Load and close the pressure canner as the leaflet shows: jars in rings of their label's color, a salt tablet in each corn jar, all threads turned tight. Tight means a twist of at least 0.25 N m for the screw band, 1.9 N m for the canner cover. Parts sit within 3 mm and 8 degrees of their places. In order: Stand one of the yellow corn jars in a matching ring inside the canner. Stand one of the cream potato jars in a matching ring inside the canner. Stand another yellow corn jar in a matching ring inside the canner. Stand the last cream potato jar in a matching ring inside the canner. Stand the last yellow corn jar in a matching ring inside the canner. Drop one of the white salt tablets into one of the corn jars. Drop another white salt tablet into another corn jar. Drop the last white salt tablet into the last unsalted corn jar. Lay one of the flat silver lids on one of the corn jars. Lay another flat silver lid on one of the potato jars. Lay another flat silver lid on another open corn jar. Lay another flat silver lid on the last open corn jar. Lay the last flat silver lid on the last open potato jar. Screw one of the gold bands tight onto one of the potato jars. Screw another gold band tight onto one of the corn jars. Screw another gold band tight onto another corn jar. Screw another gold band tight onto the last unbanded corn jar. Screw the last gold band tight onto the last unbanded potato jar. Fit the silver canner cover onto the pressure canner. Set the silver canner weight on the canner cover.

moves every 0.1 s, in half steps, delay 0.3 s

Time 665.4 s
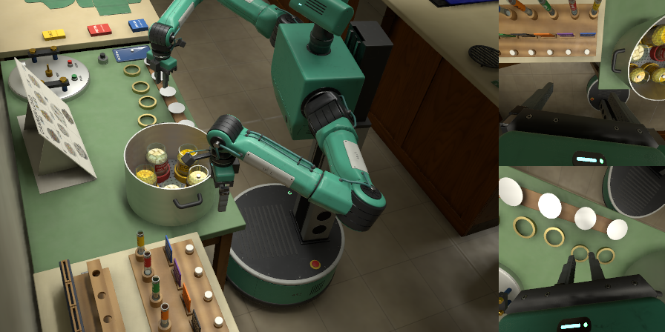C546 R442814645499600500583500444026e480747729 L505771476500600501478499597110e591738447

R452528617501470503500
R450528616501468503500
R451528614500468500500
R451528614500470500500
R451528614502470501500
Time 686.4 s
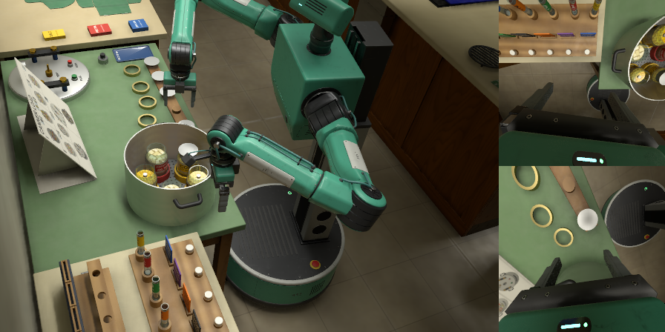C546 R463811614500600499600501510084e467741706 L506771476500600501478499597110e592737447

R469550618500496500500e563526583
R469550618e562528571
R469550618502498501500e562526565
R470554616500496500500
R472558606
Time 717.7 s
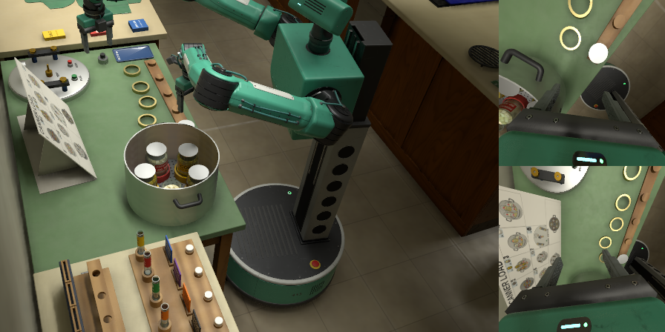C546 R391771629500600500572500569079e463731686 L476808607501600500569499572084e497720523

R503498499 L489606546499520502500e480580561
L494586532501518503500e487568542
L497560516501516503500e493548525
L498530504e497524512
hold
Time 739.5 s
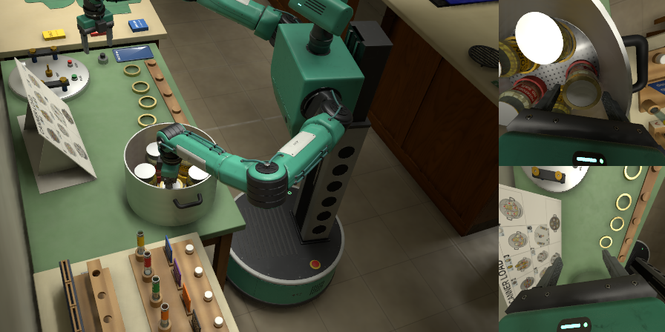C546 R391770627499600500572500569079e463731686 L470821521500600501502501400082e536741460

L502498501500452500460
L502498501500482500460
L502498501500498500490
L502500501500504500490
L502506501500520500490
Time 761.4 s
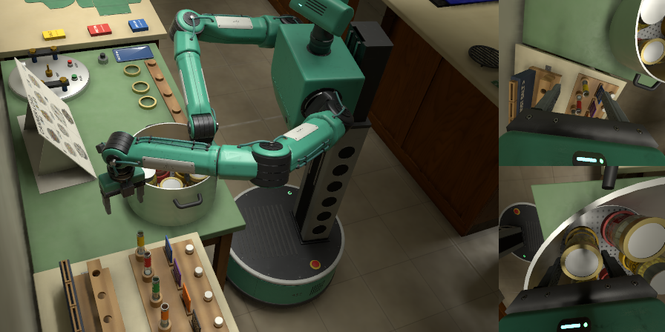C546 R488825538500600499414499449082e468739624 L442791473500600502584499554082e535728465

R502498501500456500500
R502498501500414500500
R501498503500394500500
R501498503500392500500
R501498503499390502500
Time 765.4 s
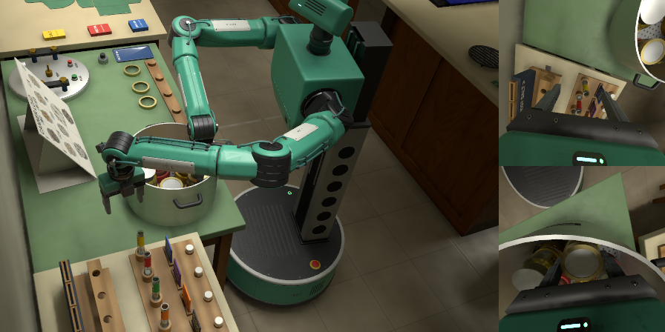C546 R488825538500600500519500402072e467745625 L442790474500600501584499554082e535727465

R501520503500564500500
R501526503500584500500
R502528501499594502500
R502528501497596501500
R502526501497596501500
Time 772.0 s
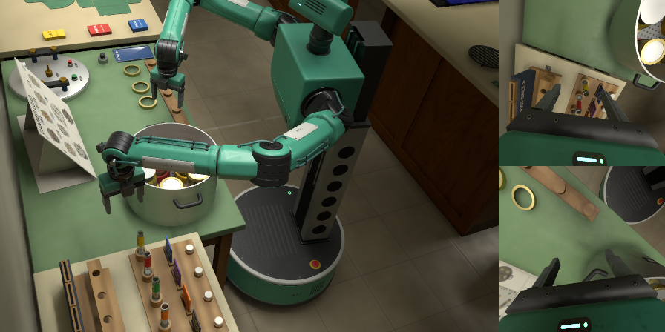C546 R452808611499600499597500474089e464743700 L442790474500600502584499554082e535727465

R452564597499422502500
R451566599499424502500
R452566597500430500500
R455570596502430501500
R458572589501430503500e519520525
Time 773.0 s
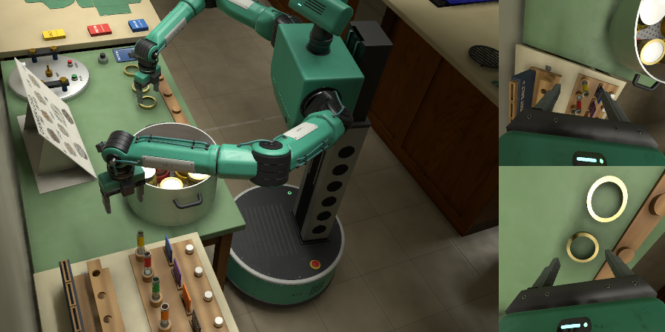C546 R427844659500600499545501589089e480760730 L442790474500600501584499554082e535728465

hold
hold
hold
R501498498
hold
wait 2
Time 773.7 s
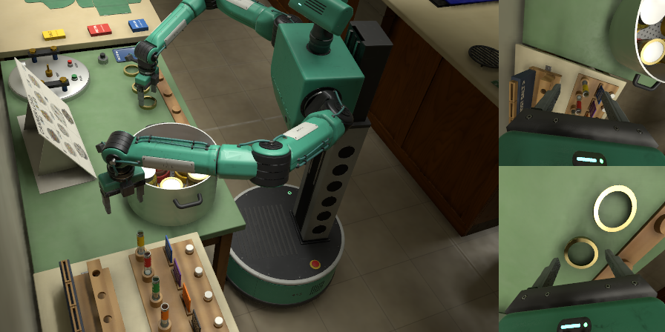C546 R427846660499600499535501594089e481761731 L442790474500600501584499554082e535727465

R503510499
R503522499
R500528500
R500524500
R503516499
R503506499
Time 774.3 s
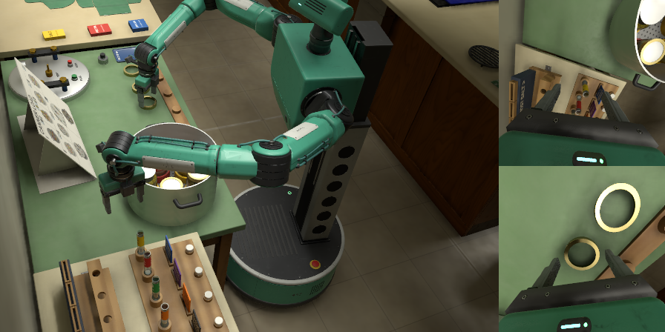C546 R427849660499600499535501594089e480762730 L442790474500600501584499554082e535727465

hold
R502498501502500501460
R502498501502500501460
R502498501500500500460
R502498501500500500490
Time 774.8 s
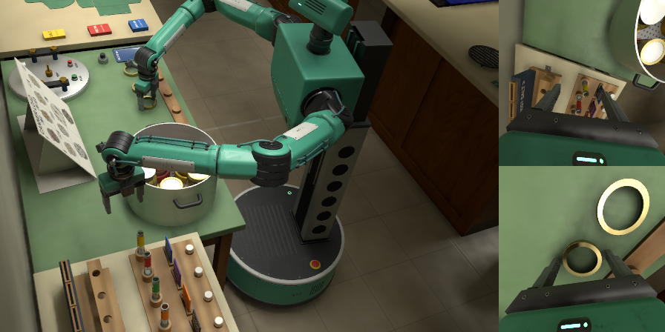C546 R426853660499600499535501594089e480764729 L442790474500600501584499554082e535727465

R503496499500498500490
R503478493500490500490
R504454482500482500500
R509428453500476500500
R513416425500470500500
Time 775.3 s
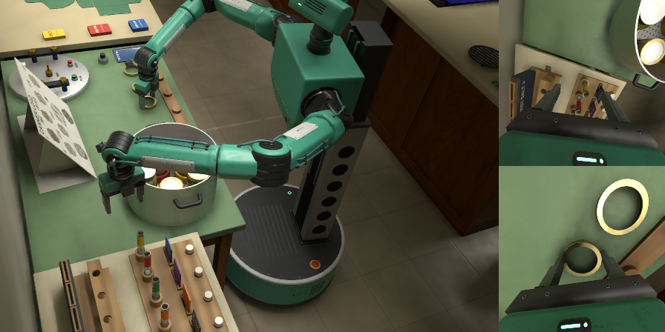C546 R427853660499600500535500594072e480764729 L442790474500600501584499554082e535727465

R515416403500470500500e459466445 Le494502504
R516424395500472500500e456468435
R518428391500470500500e454470425 Le496500505
R518430391500470500500e456474420
R515430392500470500500e460474417
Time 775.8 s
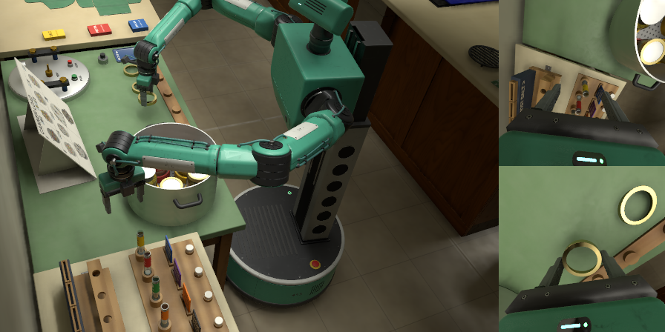C546 R429835645499600499513501599072e475757723 L442790474500600501584499554082e535727465

R516430390500470500500e463468410
R518430391500472500500
R518432391500474500500
R518432391498472499500
R518436391498468499500
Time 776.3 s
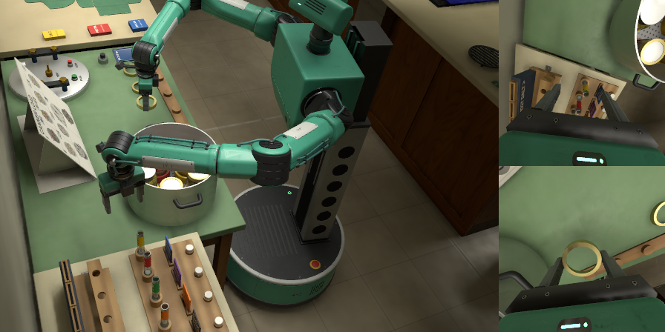C546 R433816615499600500485500599072e464749702 L442790474500600501584499554082e535727465

R518456387500462500500
R517476380499458502500e490490380
R519490376499464502500
R519496374499472502500
R519502374498476499500
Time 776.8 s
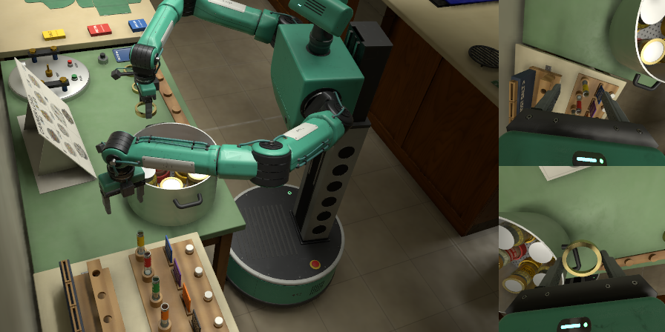C546 R438800585500600500457500590072e459742676 L442790474500600501584499554082e535727465

R519506376498474499500
R516526382497468501500
R515544394498464504500
R510552432499468502500
R506548469499476502500
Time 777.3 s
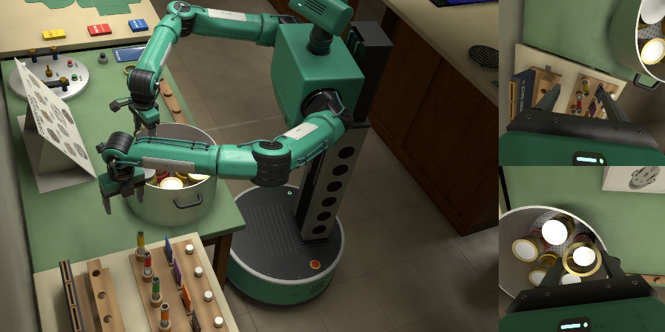C546 R443800550501600500433500574072e461743642 L442791473500600501584499554082e535727465

R500530496497488501500
hold
hold
hold
hold
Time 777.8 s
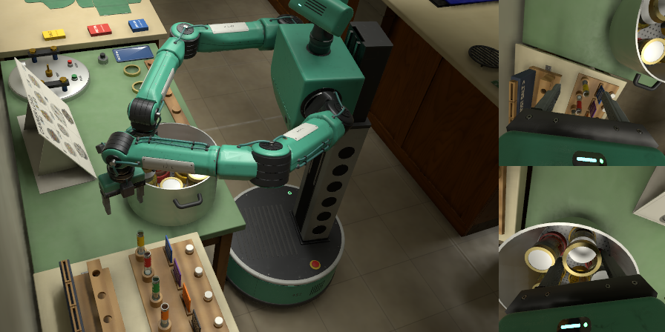C546 R445811534499600500417500556072e466751625 L442791474500600501584499554082e535727465

hold
R502500505
R501500507
hold
hold
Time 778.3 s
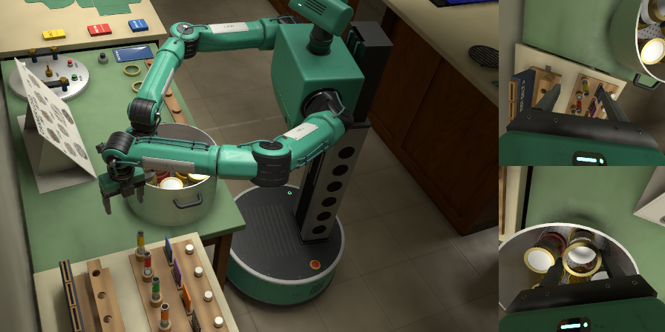C546 R445811534499600499417500556072e466751625 L442791473500600502584499554082e535727465

hold
R501508503
R501520503
R501526503
R501522503
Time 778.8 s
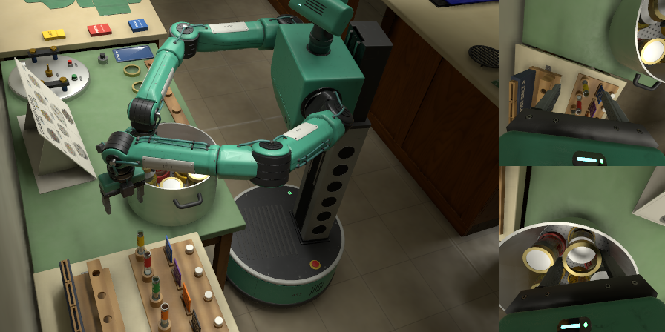C546 R445812534499600499417500556072e466751626 L442790473500600502584499554082e535727465

R502514501
R504508502
R503504504
R503504504
R501504503
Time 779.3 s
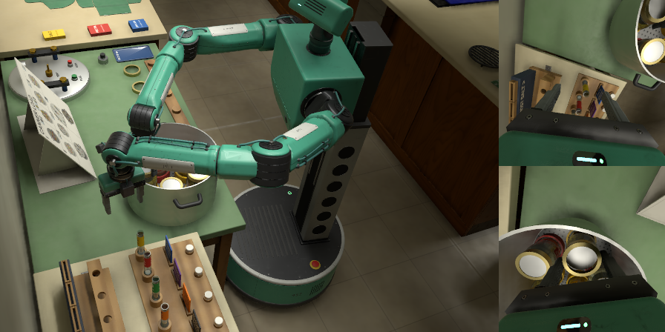C546 R445818534499600499417500556072e466754626 L442791474500600502584499554082e535727465

R501506503
hold
hold
hold
hold
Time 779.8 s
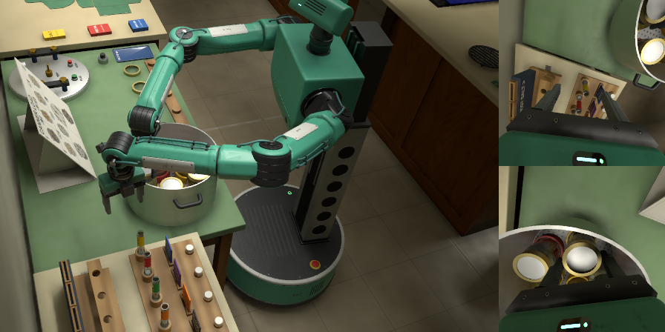C546 R445819534499600499417500556072e466755626 L442790473500600502584499554082e535727465

R501504503
R501510503500508500500
R503508504500548500500
R504502502500592500500
R504502502500612500500
R504502502500618500500e503496493 Le492506503
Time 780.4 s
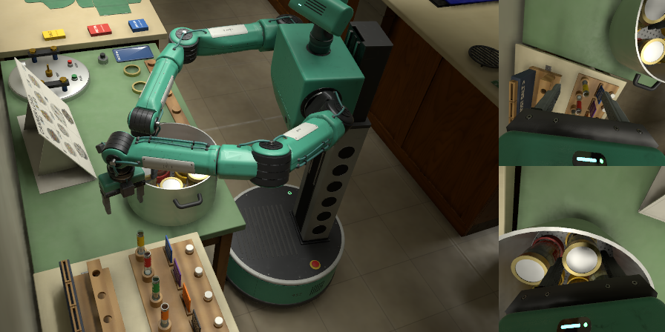C546 R444821534499600500421500561072e466756625 L442790474500600501584499554082e535727465

R504502502500618500500
R504502502500618500500
R504502502500618500500
R504502502500618500500
R504502502500618500500
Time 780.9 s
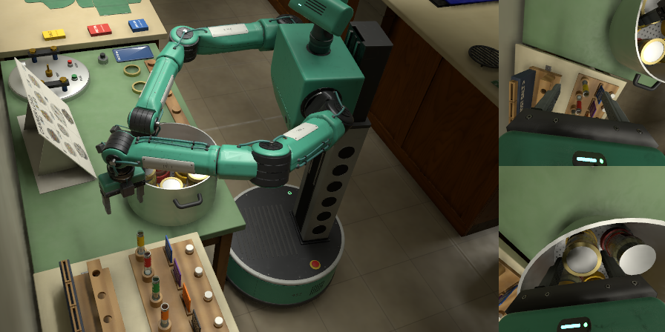C546 R444821534499600500512501599072e466754625 L442790474500600501584499554082e535727465

R504502502498618499500
R504502502498616499500
R504502502500618500500
R504502502500618500500e504496491
R504502502498618499500
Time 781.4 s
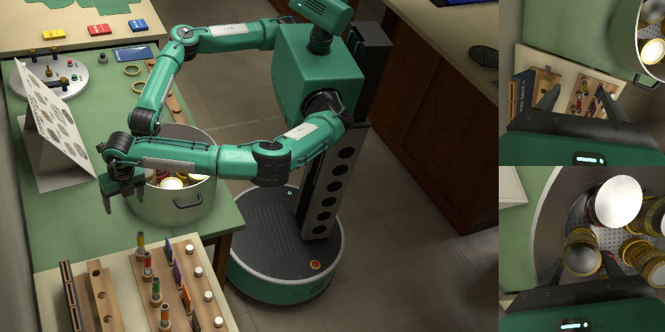C546 R444821535499600499593501536072e466753625 L442790474500600501584499554082e535727465

R504502502498616499500
R504502502500618500500
R504502502500618500500
R504502502498616499500
R504502502498618499500e503494493
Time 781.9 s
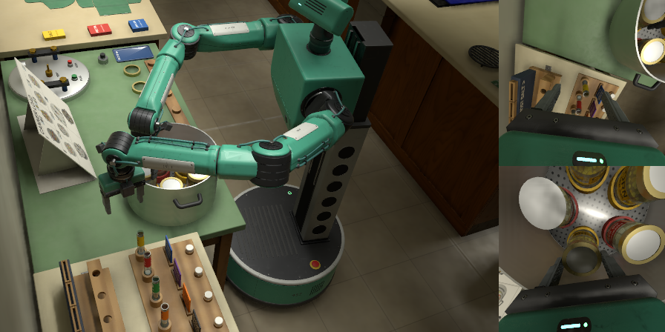C546 R444821535499600500575500434072e466751625 L442790474500600501584499554082e535727465

R504502502500618500500
R504502502500618500500
R504502502500618500500
R504502502500618500500
R504502502500618500500
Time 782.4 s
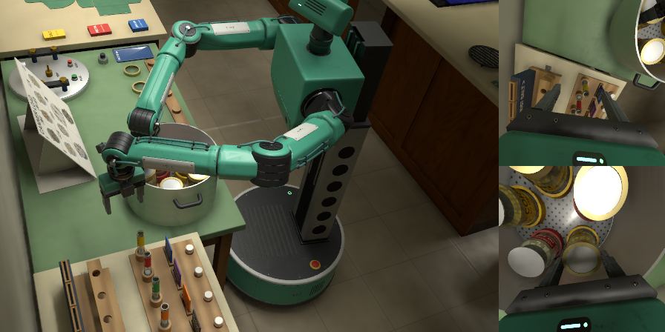C546 R444821535499600500477500403072e467749624 L442790474500600501584499554082e535727465

R504502502499618502500
R504502502499610502500
R504502502500568500500
R504502502500526500500
hold
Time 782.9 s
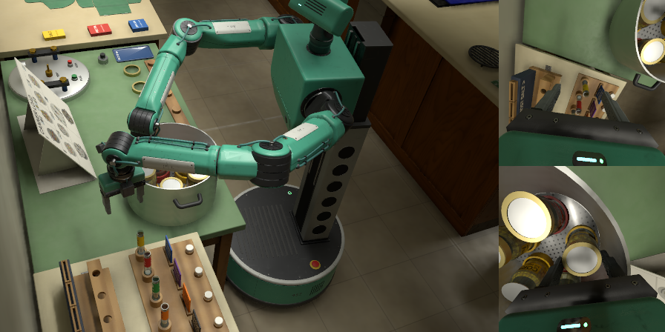C546 R444822535500600500403500475072e468746623 L442790474500600501584499554082e535727465

hold
R504502502500498500510
hold
R504500502499500502500
hold
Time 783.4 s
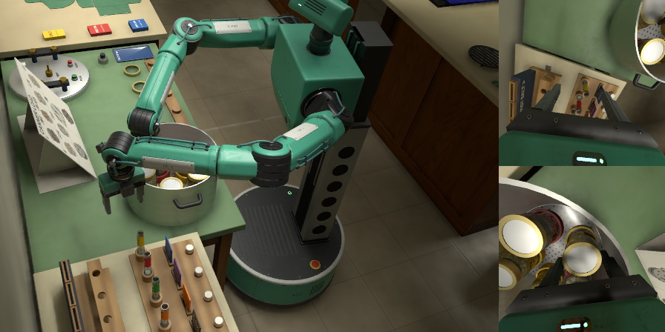C546 R444822535500600500400500496072e468745623 L442790474500600501584499554082e535727465

R501496503500494500500
R501496503500460500500
R502494501500426500500
R501494503500416500500
R501496503500416500500
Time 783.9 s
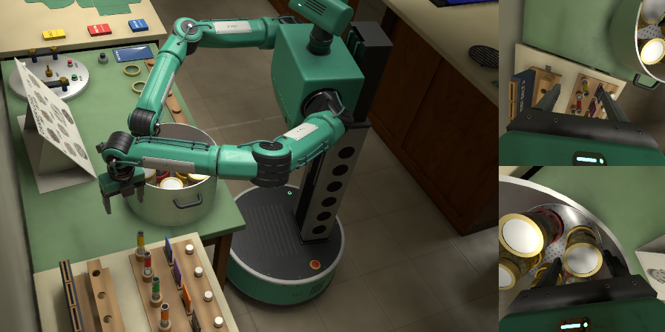C546 R445822534500600500401500490082e468745623 L442790474500600501584499554082e535727465

R503498504500418500500
R504500502500420500500
R502498501500420500500
R501496503500426500460
R503498504500452500460
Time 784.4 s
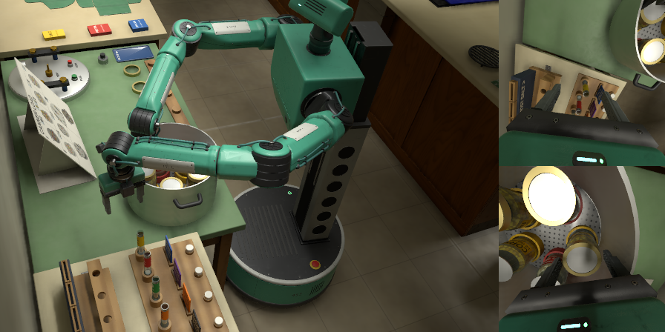C546 R445821534500600500435500424082e467747623 L442790474500600502584499554082e535727465

R503500504497482501460
R501500503500498500490
R502500501500504500490
R501506503500520500490
R501512503500540500500e505500489
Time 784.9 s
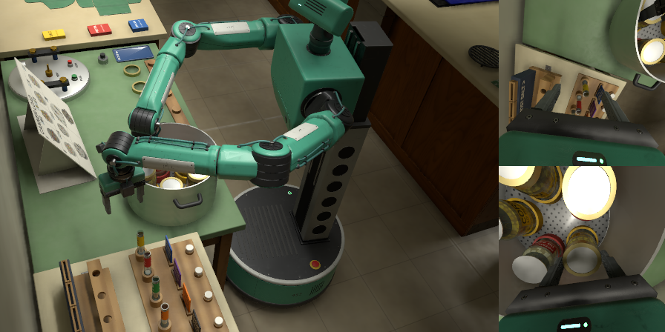C546 R445821534499600499474499404072e467749624 L442790474500600501584499554082e535727465

R501518503500566500500e505502489
R499524502500582500500
R501524503500582500500
R501520503500574500500
R501516503500568500500
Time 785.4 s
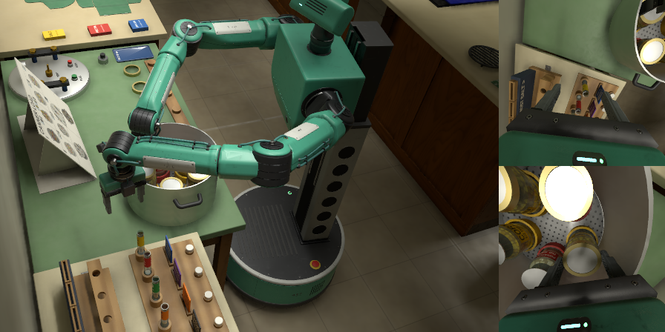C546 R445822534499600499441499419073e467747623 L442790474500600501584499554082e535727465

R501516503500566500500
R500516504500568500500
R502516505500566500500
R502516505500542500500
R503516504501518498500
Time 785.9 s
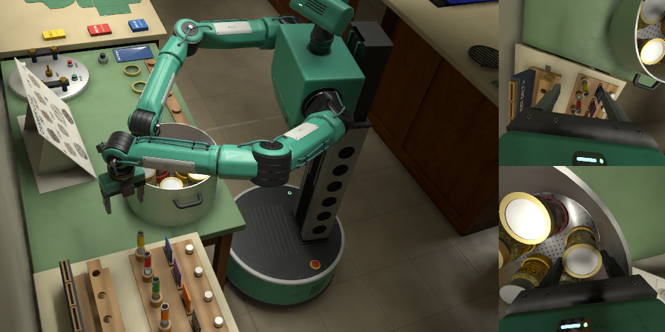C546 R445822534499600499405499470072e468746622 L442790474500600501584499554082e535727465

hold
hold
R502502501500502500500
R503492499500500500500
R503490499
R504492500498500499500
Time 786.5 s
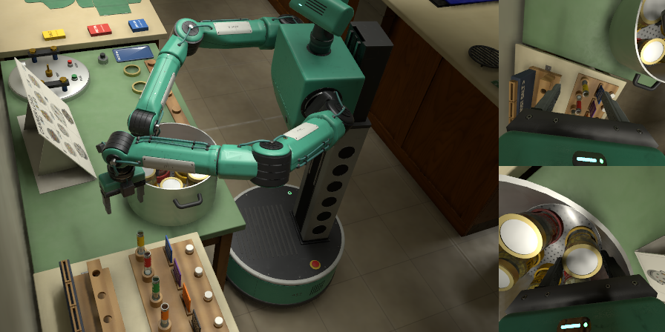C546 R444823534499600500400499493072e468745622 L442790474500600501584499554082e535727465

R504494502
R500496504500500500510
R501496503
R501494503500498500500
R501478503500484500500
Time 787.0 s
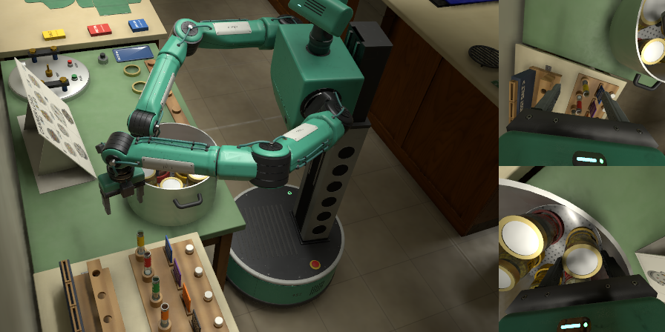C546 R445823534500600499400500493072e468745622 L442790473500600502584499554082e535727465

R501452507500466500500
R498420519500438500500
R495404533500412500500
R492416554498400499500
R489442575498398499507
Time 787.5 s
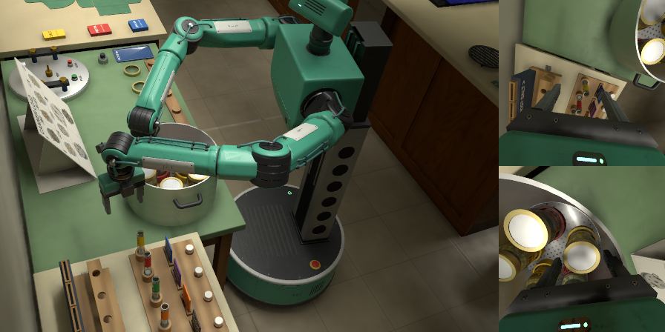C546 R445818534500600500402500481082e468743623 L442791473500600502584499554082e535727465

R483470598500402500500
R480490612501408498500
R480500623501408498500
R481504626500406500500
R481502624500408500500
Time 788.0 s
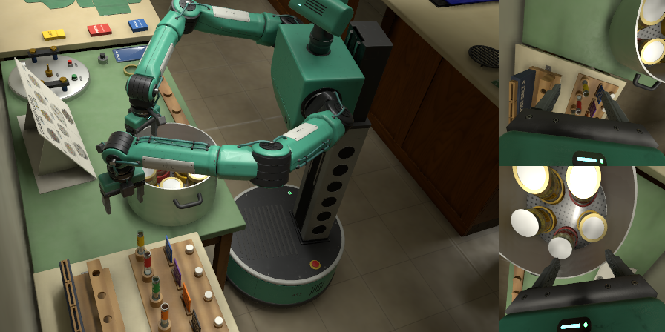C546 R441800550499600499452499412089e463734641 L442790474500600502584499554082e535727465

R481500619500408500500
R481504606500404500500e504510590
R484512594501400498500e506514576
R484526599501406498500
R481540610500414500500
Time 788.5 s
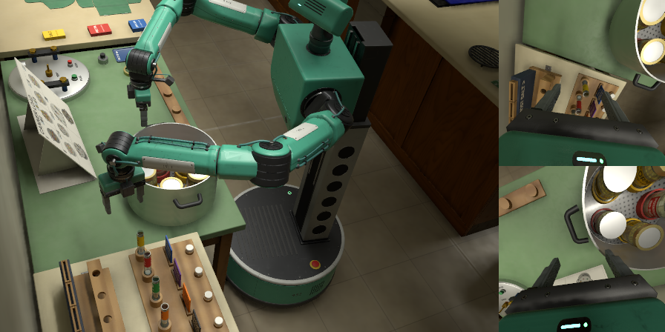C546 R435800582499600499535499406089e460737673 L442790474500600502584499554082e535727465

R480546617500420500500
R480548617500420500500
R480550617500414500500
R480550617500408500500e533532580
R480548617500404500500e535524572
